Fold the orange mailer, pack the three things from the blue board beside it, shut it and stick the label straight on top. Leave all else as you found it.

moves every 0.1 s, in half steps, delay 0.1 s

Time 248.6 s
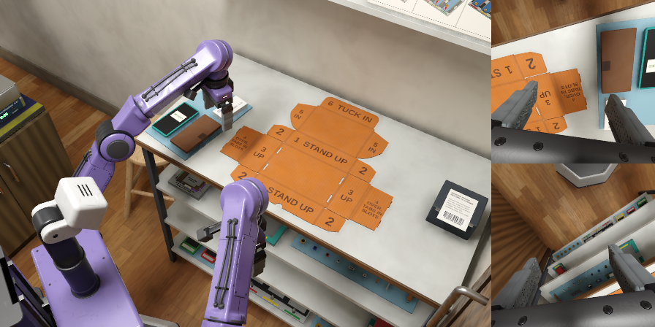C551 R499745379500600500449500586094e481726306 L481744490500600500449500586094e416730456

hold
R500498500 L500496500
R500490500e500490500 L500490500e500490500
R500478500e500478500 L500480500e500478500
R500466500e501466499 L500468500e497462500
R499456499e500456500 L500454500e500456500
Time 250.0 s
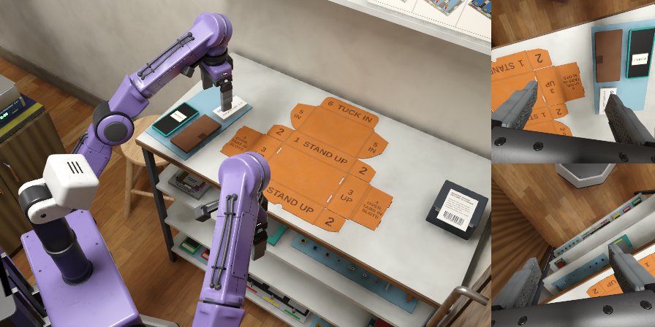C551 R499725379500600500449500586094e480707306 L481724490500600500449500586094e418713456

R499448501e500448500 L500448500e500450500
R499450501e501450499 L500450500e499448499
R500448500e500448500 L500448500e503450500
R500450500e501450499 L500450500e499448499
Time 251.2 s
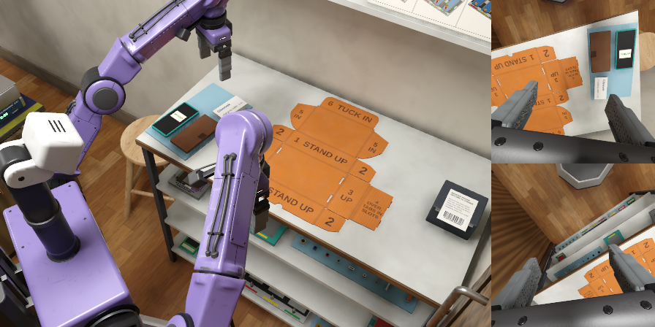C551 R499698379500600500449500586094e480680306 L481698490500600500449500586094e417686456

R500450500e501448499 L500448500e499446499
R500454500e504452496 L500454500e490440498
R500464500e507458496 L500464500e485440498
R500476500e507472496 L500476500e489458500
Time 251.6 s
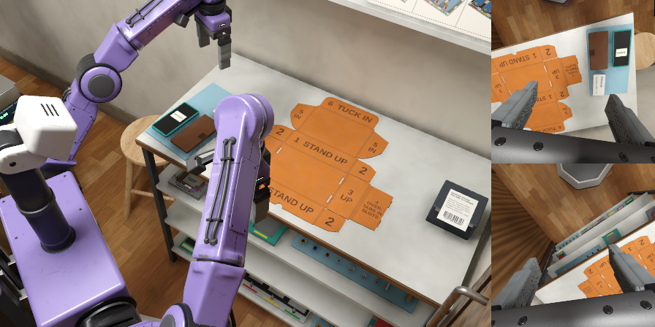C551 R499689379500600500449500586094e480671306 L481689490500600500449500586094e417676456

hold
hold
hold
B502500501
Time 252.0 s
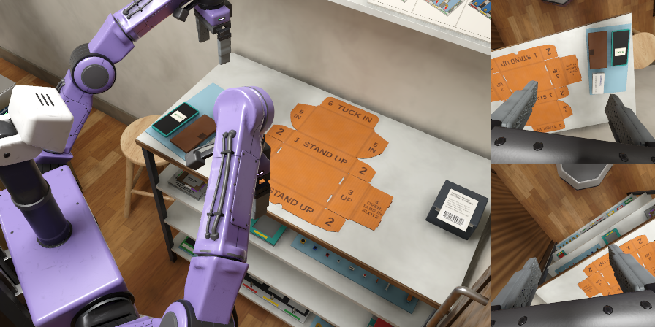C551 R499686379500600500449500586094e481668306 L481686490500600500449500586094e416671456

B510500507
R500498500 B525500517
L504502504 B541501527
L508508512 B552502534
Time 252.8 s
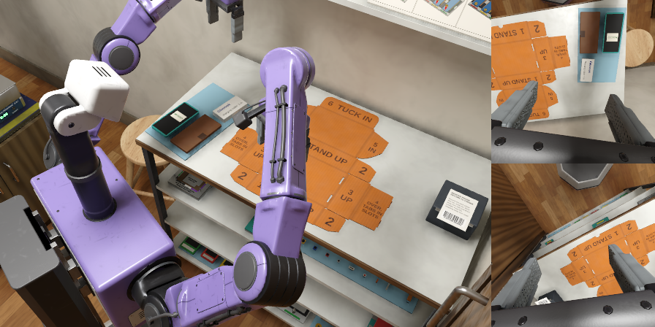C551 R517687404500600500440500580094e508668330 L487687513500600500440500580094e426671472

L495490488
hold
hold
hold
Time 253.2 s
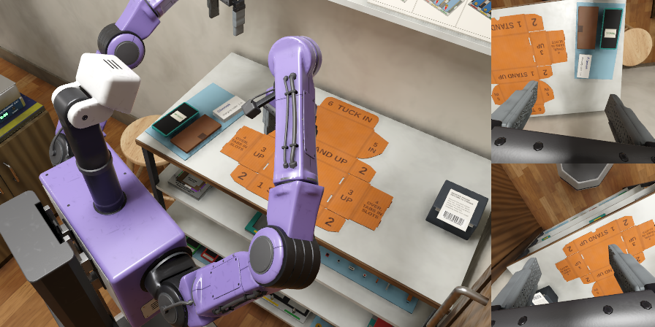C551 R520686411500600500437500578094e513668336 L488686518500600500438500578094e428671475

L503504506
hold
hold
hold
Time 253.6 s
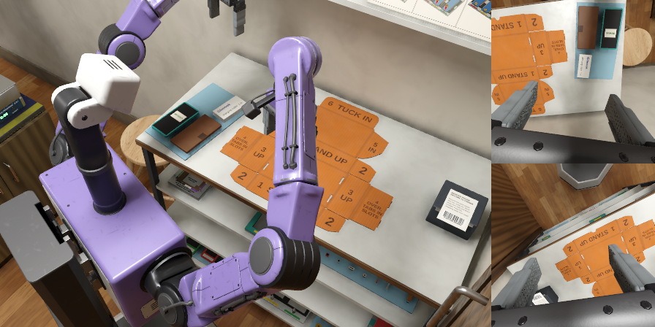C551 R521686411500600500437500578094e513668335 L488686519500600500438500578094e428671475

hold
hold
hold
R501500501
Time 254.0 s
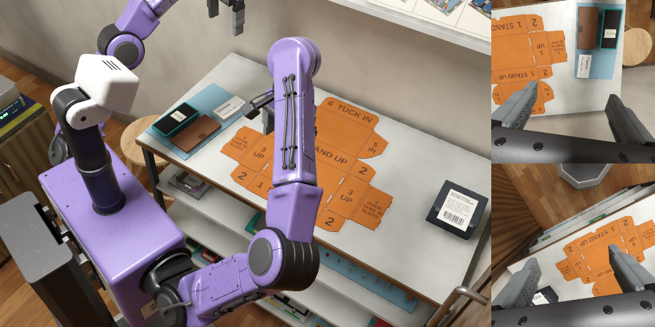C551 R521686411500600500437500578094e513668335 L488686518500600500438500578094e428671475

R505502509501498499500
R513508520504496499500
R527516538506494497500
R539524554509492497500
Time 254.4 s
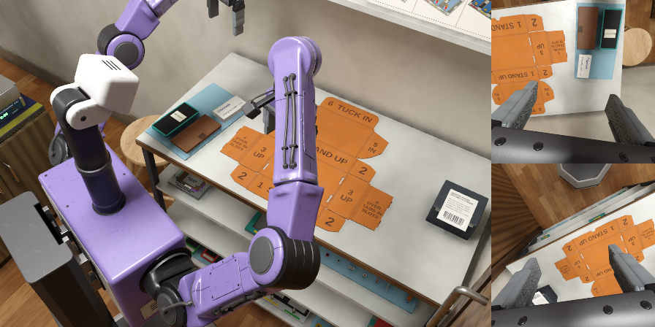C551 R521686412501600501437500577094e514668336 L488686518500600500438500578094e428671475

R550532571513488496500
R560540586517486495500
R571548598520484495500e554552559
R582560606523484492500e558564566
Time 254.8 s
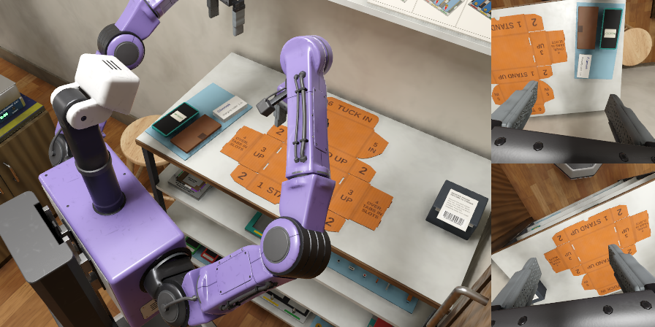C551 R529691423502600507432496573094e520672343 L488686518500600500438500578094e428671475

R593572615526484492500e561578566
R605584619529486490500e558590566
R613596616530486488500e554600561
R620610609529488487500e547610557
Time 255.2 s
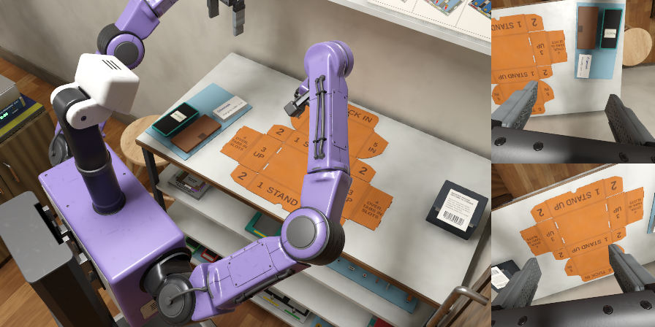C551 R544703443504598521425489565094e529684356 L488686518500600500438500578094e428671475

R627622598527490485500e541618550
R631636583525494483500e534622542
R631648564521496481500e526626534
R626656547516498479500e517622528
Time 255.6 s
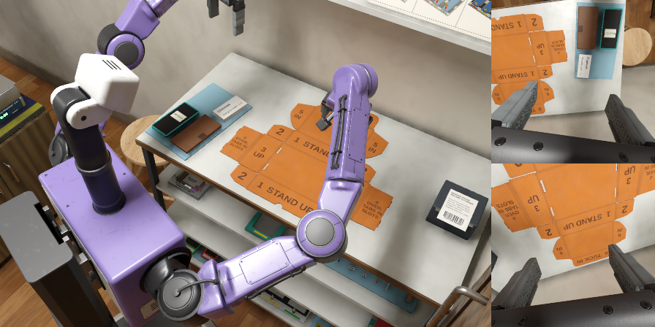C551 R565723460509593537420485558094e537703366 L488686518500600500438500578094e428671475

R616660528511500479500e509616519
R604660510507500478500e504610513
R591652495502500479500e500600506
R574638486499500482500e496586498
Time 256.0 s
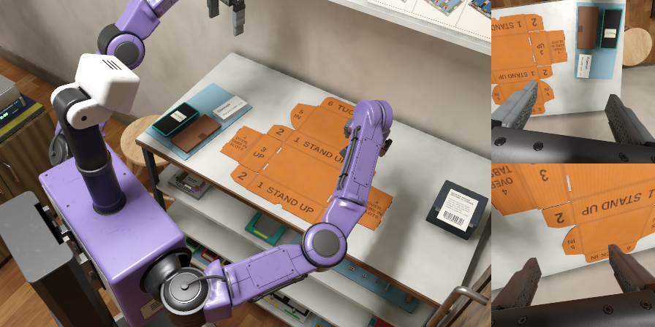C551 R586750467519588543418490556094e539723371 L488686518500600500438500578094e428671475

R557618482498500486500e494570503
R540592482496500490500e492554497
R526562487496500493500e493536501
R513532491
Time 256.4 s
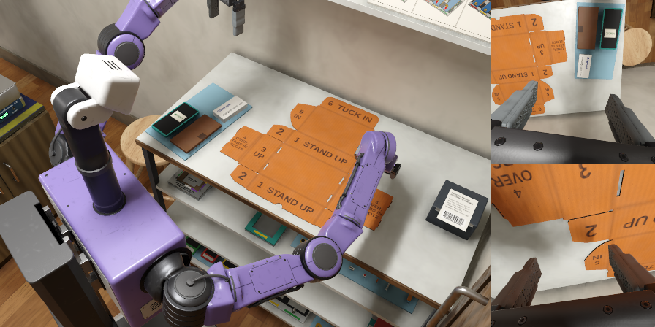C551 R597772464526587542417498556094e537736371 L488686518500600500438500578094e428671475

R504512496
hold
hold
R500500500
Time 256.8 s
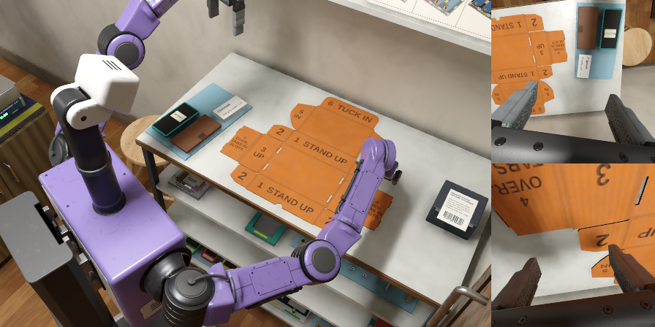C551 R598776463528587541417500556094e537739371 L488686518500600500438500578094e428671475

L501506501499498501500
L503522506498496504500
L507544510497490508500
L511570517495486513500e503516521
L515594522495482515500e506526533
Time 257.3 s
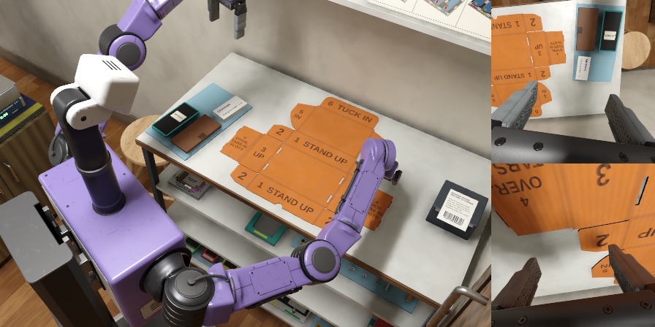C551 R598776463528587541417500556094e537739371 L488690519497600499435499576094e429672476

L515616525496478520500e506532541
L515636525501476521500e507540543
L516650520503476521500e507546546
L518662516508480520500e507552548
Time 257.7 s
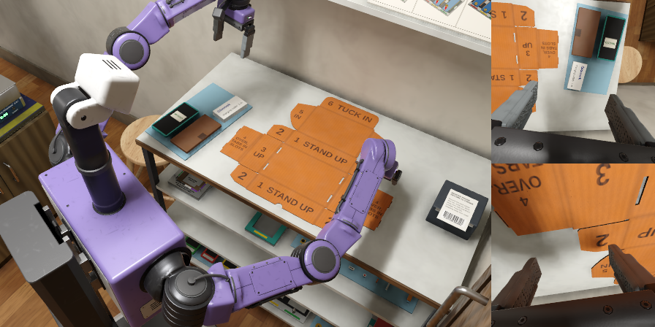C551 R598776463528587541417500556094e537739371 L491711524485599496426492567094e430677482

L519666512511482517500e505556550
L521668508517486512500e502560552
L525664501518490505500e498564551
L530654497521496497500e492566551
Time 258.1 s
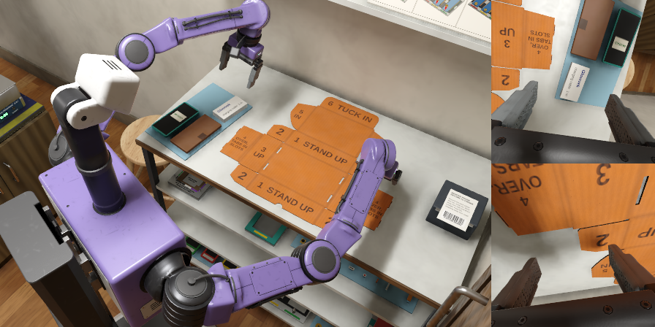C551 R598776463528587541417500556094e537739371 L494740526475597500421480557094e431687490

L536640491525500488500e490566548
L543622487525502480500e484566545
L550604483524504473500e483564540
L554582482521506467500e480562537
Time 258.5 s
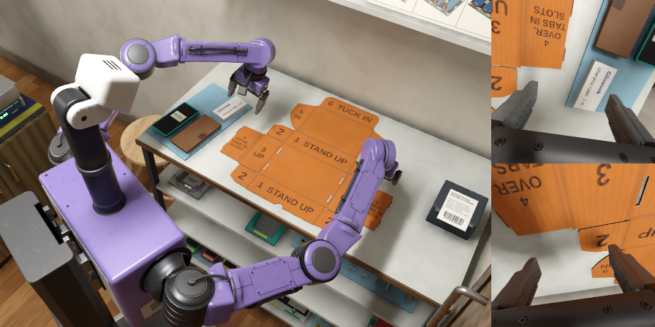C551 R598777463528587541417500556094e537739371 L501764524482597513419477554094e430699499

L557562482518506464500e480556532
L554544482514506462500e479550528
L552530482513504464500e479544522
L545518483510504466500e479538519
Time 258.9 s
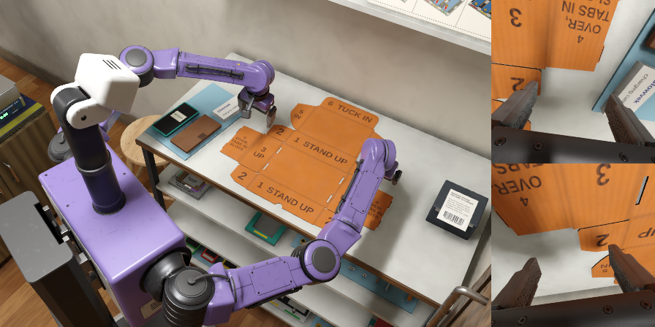C551 R598776463528587541417500556094e537739371 L509775521499597523417487554094e427709504

L537508487508504473500e483528513
L526502492505504479500e485518511
L516500494e491510505
Le497508503
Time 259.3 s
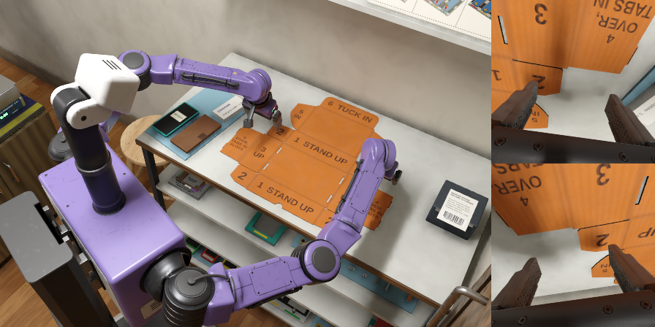C551 R598776463528587541417500556094e537739371 L517777519518594528417499556094e424714507

hold
hold
hold
R500518500501500499460 L501518501499500499460
R501536499501502499460 L501534501500500497460
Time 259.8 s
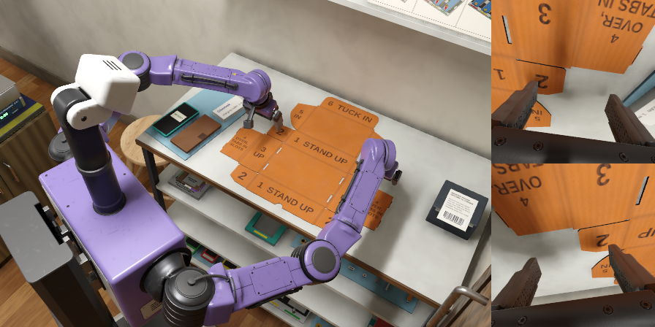C551 R598776463528587541417500556094e537739371 L517777519519594528417500556094e424715507

R501546499500502500460 L501544501501500499460
R501538499500500500460 L501536501500500500460
R500520500500500500460 L500522500500500500460
R496508496500500500481 L496510496500500500486
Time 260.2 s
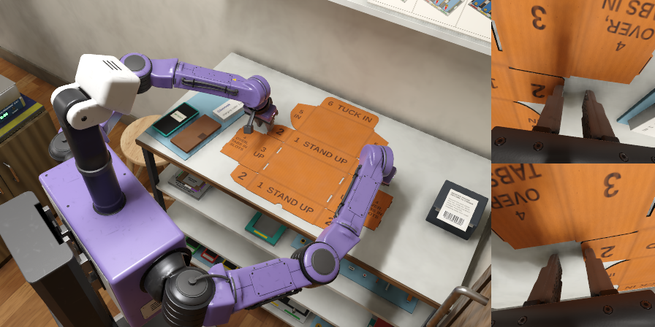C551 R599782463528587541418500557034e537741371 L518782519520594528417500556028e424717507

R487508477 L484504480
R472504458e514524433 L471504456e477494510
R457504439e515528410 L456504437e468492513
R450504429e512524404 L449504427e470492512
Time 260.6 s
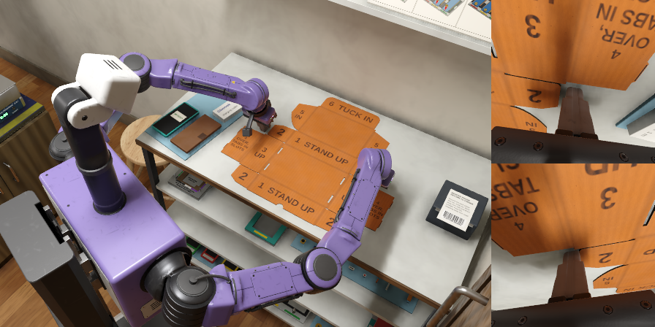C551 R597783461529586542418500557000e538743366 L516784517520594529417500556000e422717508

R452504430e508516408 L450504429e473488509
R457506436 L456504437e474488508
R471506456 L469504455
R484504477 L483500475
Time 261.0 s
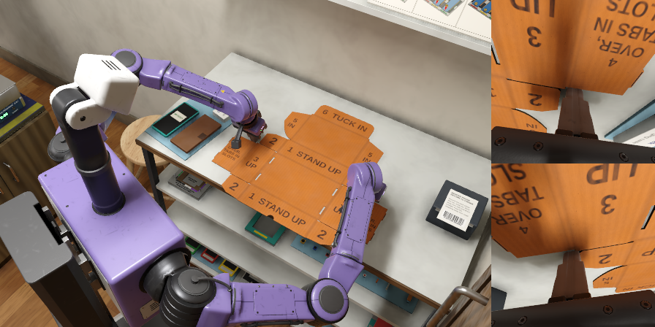C551 R589783449529586542418500557000e540746350 L508784505520593529417500556000e417715510

R500488492 L490484495
R506470497497500500540 L495466510496500498500
R483452494496500501540 L498452515484500485500
R444450487493500504540 L504448516470500468500
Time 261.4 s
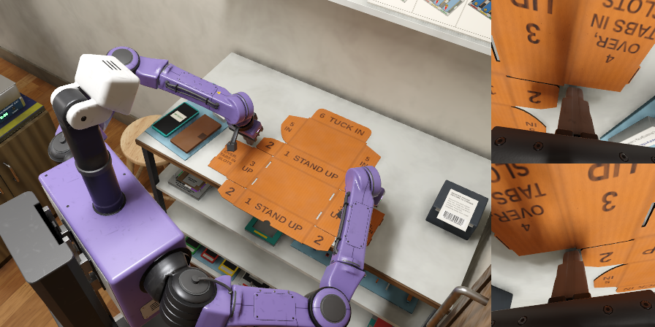C551 R588781446529586541418500557006e540745346 L505782503520594528417501556000e415713510

R406464481491500505540e502488473 L510456523459500456500e408536525
R383482477491500505540e500496467 L520466533455500452500
R375498477493500507514e497502465 L527476543454500450500
R374504475493500507500e498496469 L531480545454500450500
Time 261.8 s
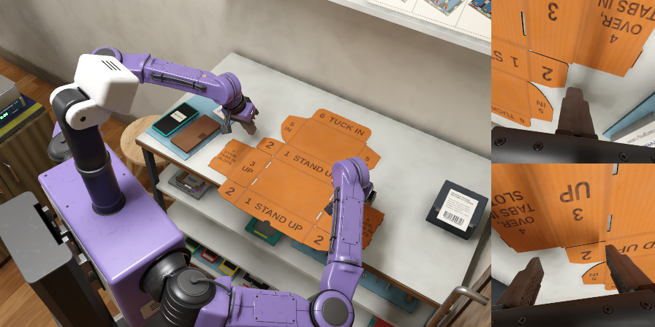C551 R575775443527589538418501557086e541743342 L507774506540591509421530553000e402717513

R372506474491500508500e499492476 L531480548454500450500
R369504474490498507500e501492486 L529480546455502449500
R369504474490500507500e502490490 L531482548455500449500
R371504473490500507500e501494499 L528488545455500449500
